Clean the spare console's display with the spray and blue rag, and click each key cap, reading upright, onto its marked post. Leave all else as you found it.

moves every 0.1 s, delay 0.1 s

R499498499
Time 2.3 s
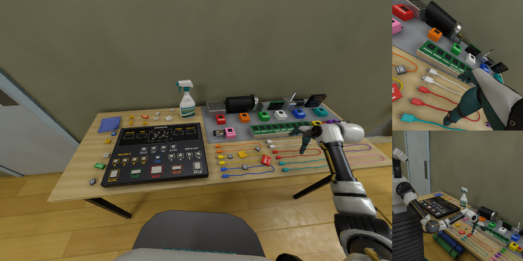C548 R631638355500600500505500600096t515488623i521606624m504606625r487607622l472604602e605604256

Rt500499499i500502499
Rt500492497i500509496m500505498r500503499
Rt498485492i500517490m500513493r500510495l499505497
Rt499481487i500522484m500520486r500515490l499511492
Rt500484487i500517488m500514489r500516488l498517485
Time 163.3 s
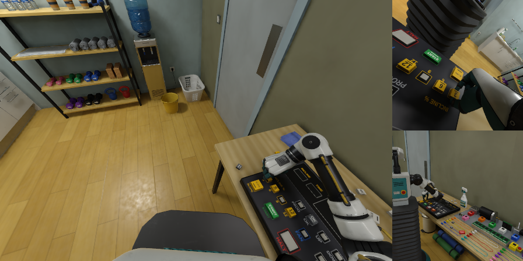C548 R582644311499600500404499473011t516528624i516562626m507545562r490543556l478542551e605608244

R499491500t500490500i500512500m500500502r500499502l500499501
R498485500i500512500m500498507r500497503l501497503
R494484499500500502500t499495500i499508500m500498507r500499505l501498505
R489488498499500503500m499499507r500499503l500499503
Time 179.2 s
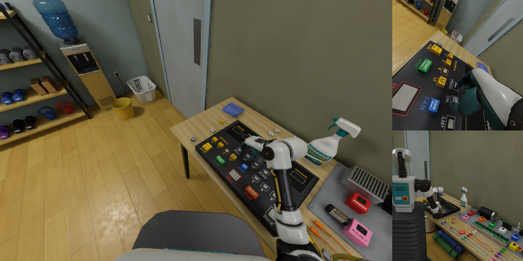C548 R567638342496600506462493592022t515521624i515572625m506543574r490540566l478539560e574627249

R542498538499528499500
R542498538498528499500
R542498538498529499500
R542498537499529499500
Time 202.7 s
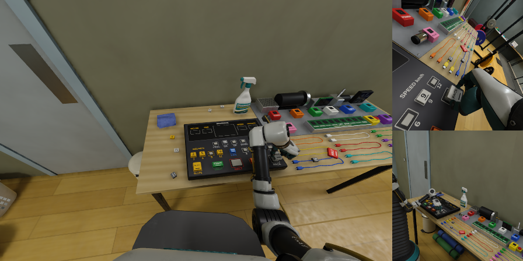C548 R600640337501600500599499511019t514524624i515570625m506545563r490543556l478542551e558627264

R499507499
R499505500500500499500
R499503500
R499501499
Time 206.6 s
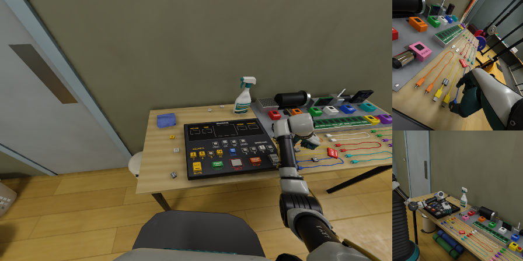C548 R635638352502600500599498516025t515519624i515575626m506543574r490540566l479539560e581612276

R535518519500497502500
R518524510
R505522503
R499515499
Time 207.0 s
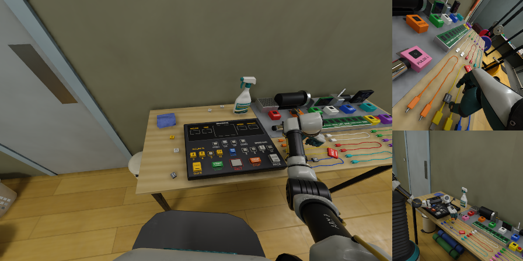C548 R645646357500600499598500519025t515519624i515575626m506543574r490540566l479539560e584607281

R498506499
hold
R499499499
hold
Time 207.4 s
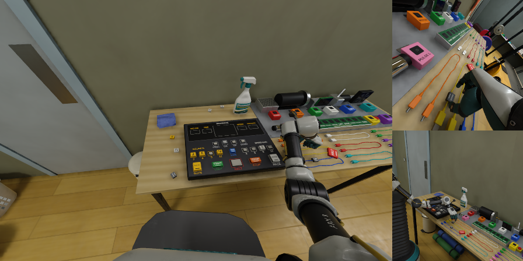C548 R645649358500600500598500519025t515519624i515575626m506543574r490540566l479539560e583607281

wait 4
R499497499
hold
hold
hold
R499508497t500505500i500494500
R499518496
R499521496t500505500i500494500
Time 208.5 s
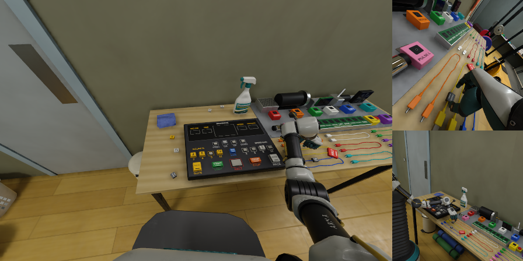C548 R645651357500600500598500519021t515521624i515572626m506543574r490540566l479539560e583608281

R499513498501500500500t500504500i500494500
R499506499t500503500i500494500
R498501499t500503500i500494499
Rt500504500i501493500
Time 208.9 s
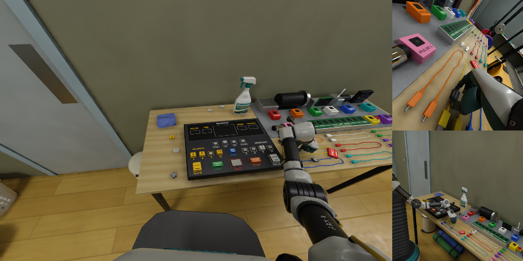C548 R645657357500600500598500519014t515526624i515565626m506543574r490540566l479539560e582609280

Rt500501500i500497499
Rt500505499i501493498m500501499r500500499l500500499
Rt500510497i501490496m500500497r500500497l501500497
Rt501512497i502489497
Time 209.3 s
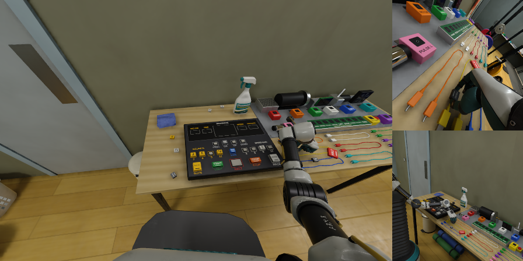C548 R645657357500600500598500519012t515526624i515563625m506544573r490540564l479539559e582609280

R499497499t501512497m500500497r500500497l501501497
R499494499m500500497r500500497l501500497
R499489499i501489497m500500497l500500498
R500478499m500500497r500500497l500500498
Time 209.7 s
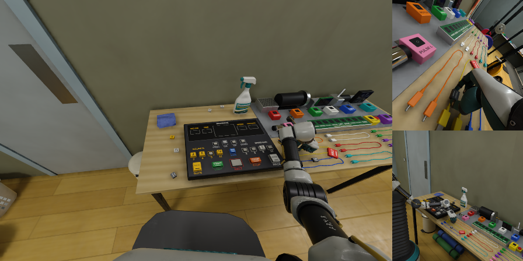C548 R645655357500600500598500519012t515527624i516563625m506544569r491540561l479539555e582609280

R498466498500499500500
R490456494500492500500m500500497r499501497l500501498
R479455490500483500500
R467468485500474500500m500500497l500501498
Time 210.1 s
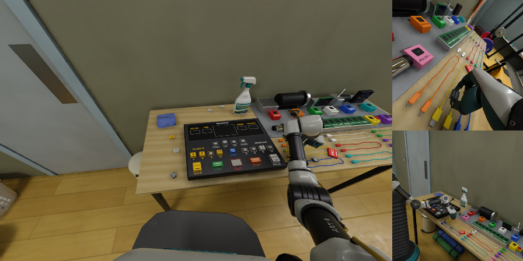C548 R643643356500600500597500525012t515527624i515563625m506544566r490541558l479540553e584609278

R459483481500466500500
R454493479499462500500m500501498r500501499l500501499
R452496479500461501500
R451496479500461501500
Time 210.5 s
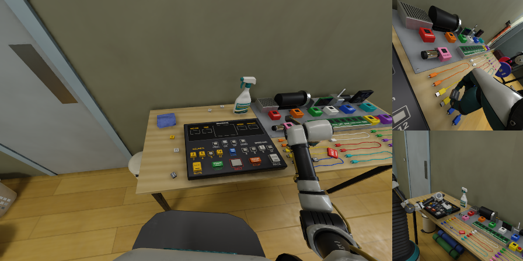C548 R625636348501600500571499570012t515527624i515563625m506544563r490542557l478541551e592616256

R451496479500460501500r500502499
R452496480500460501500
R452497480500460501500
R452497480500461501500
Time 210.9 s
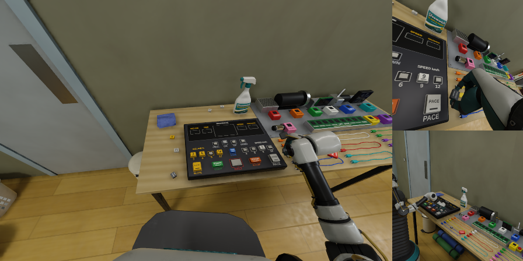C548 R608635341501600500531499595012t515527624i515563625m506545563r490543556l478542551e598614243

R452497480500461501500
R451497480500461501500
R452497481500461501500
R452496481500461501500
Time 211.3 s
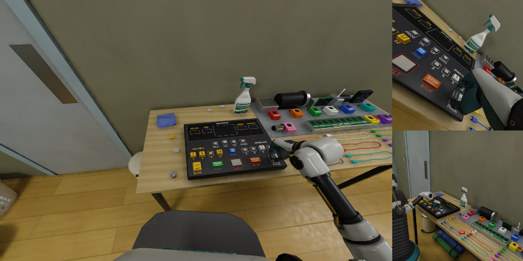C548 R587634332501600500472500596012t515527624i515563625m506545563r490543556l478542551e608606233

R452496481500461500500
R451497481500460500500
R451497481499460501500
R451496482499461501500
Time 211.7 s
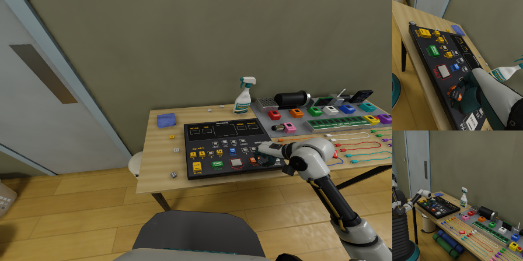C548 R571634325501600501431500573012t515527624i515563625m506545563r490543556l478542551e606608234

R453496482500462501500
R459497485500467501500
R468497488500474501500
R480498493499484500500
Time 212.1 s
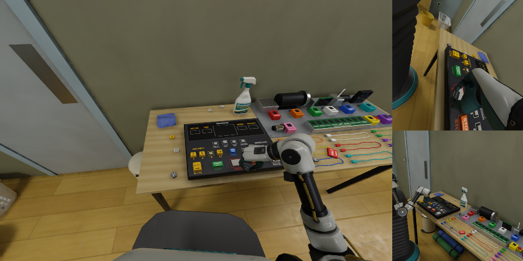C548 R553633317500600501404500529012t515527624i515563625m506545563r490543556l478542551e587622244

hold
hold
R499499500
hold
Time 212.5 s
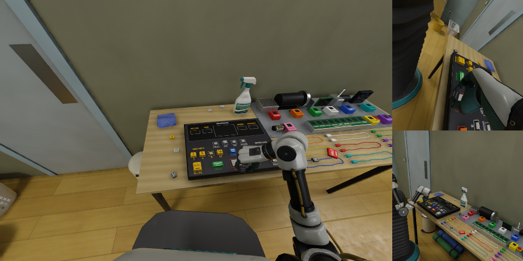C548 R552633316501600500403500523012t515527624i515563625m506545563r490543556l478542551e583624246

B502499503
B509497515
B519493532
B529490548
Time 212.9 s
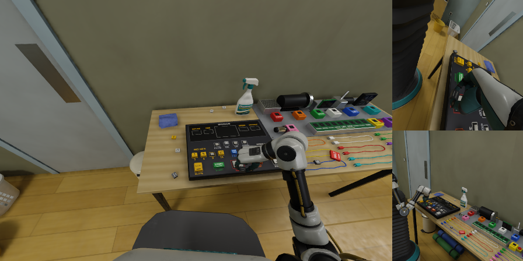C548 R552632317501600501403500523012t515527624i515563625m506545563r490543556l478542551e584624249

B537488558
B541486564
B541486566
R497498499 B537488561
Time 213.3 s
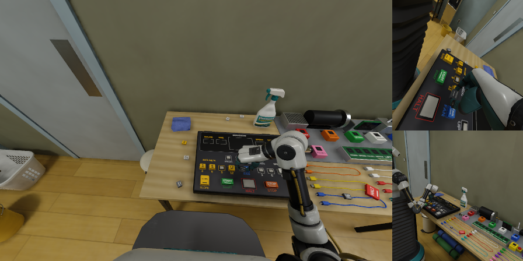C548 R551633317500600500403500523012t515527624i515563625m506545563r490543556l478542551e581624242

B531490551
B522493537
Rt502512497 B512496520
hold
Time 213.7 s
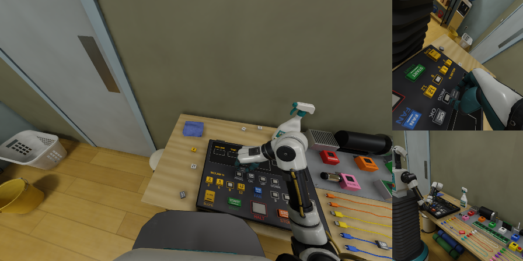C548 R551633315500600500403500523012t515527624i515563625m506545563r490543556l478542551e581624243

hold
hold
hold
hold
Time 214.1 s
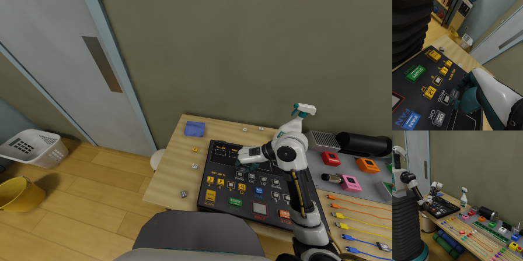C548 R551632316500600500403500523012t516527624i515563626m506545563r490543556l478542551e583624247

hold
hold
hold
hold
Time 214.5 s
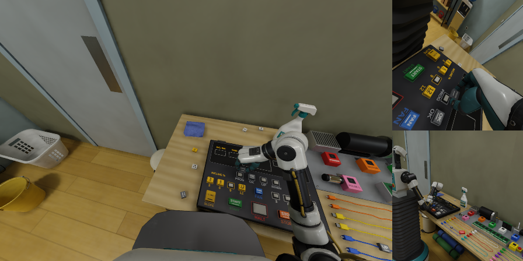C548 R551633316500600500403500523012t516527624i515563626m506545563r490543556l478542551e583624246

R500507500
R501515500
R500515500
R500508500
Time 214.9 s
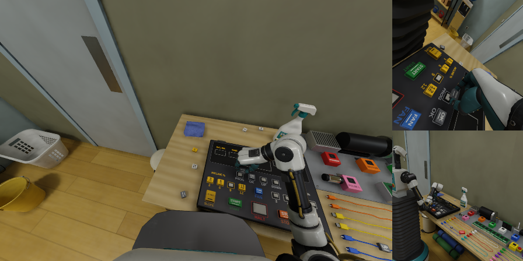C548 R552637316500600500403500523012t516527624i515563626m506545563r490543556l478542551e581625244

R499503500
hold
hold
hold
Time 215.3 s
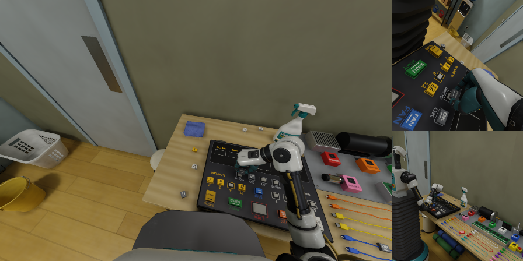C548 R552638316500600500403500523012t516527624i515563626m506545563r490543556l478542551e581625244

hold
hold
hold
R499499501
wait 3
R498506500500499501500
R498512499501498502500
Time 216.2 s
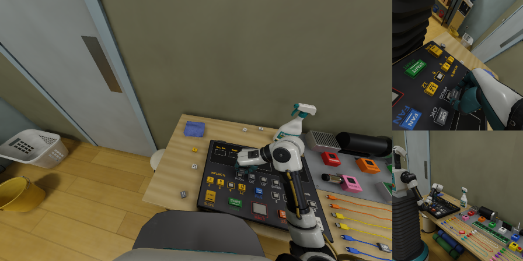C548 R552638317500600500403500523012t516527624i515563626m506545563r490543556l478542551e580625244

R498513499t500511498
R499509499
R499506500
R499504500
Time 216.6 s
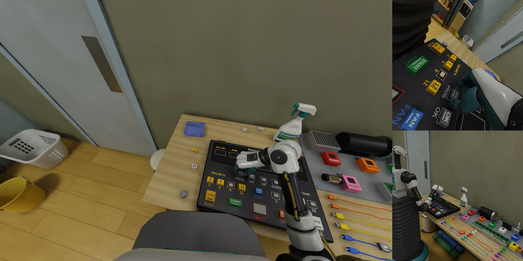C548 R552644316498600501402498522012t515527624i515563626m506545563r490543556l478542551e579626242

hold
hold
hold
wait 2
Rt500506499i501494499
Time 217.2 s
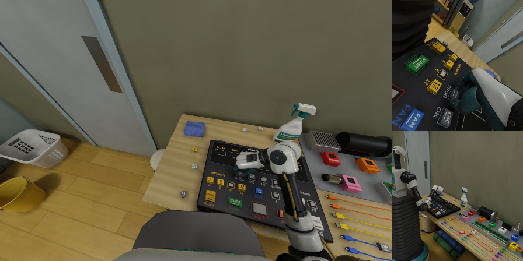C548 R552644316498600501402498522012t515527624i515563626m506545563r490543556l478542551e579626241

R499499501t500499500i500499500
R499498501t500498500i500502500
R499497500t500496500i500504500
R499491500t500492500i500510500m500500502r500499502l500499501
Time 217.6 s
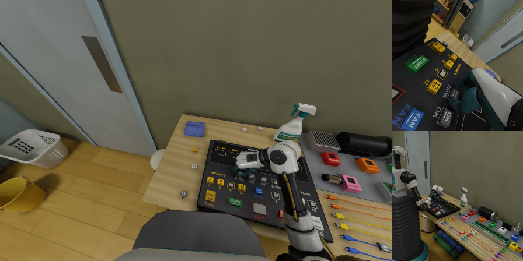C548 R552644316499600501402498522015t516525625i515565626m506545563r490543556l478542551e579626242

R498485500500500501500t500494500m500497504r500498505l500499504
R494485502500500502500t500498500m500498507r500499504l500499503
R490489503500500503500i500501500m500499507r500497504l501499505
R484493505501500504500m500501506r500498504
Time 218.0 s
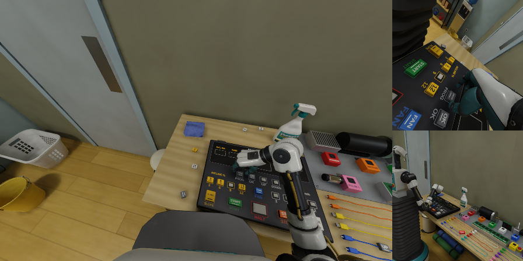C548 R551639317497600501402497522024t515519625i515574626m506542569r490542560l478540555e581625243

R481497506501500505500m500501504l501499504
R485504504r500500502l500500502
R493511502500500502500r500500502
R498515500l500500501
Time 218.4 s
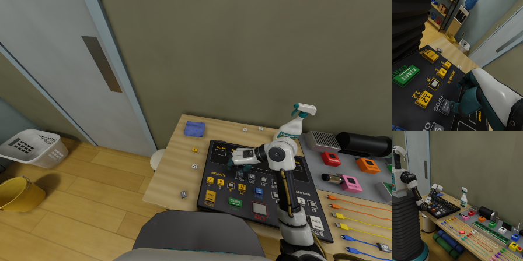C548 R545641318491600502403491522023t516520624i515574626m507543574r490540564l478539559e574628244

R500516500r500500502
R499516499t499500500
hold
Rt499498501i500499499
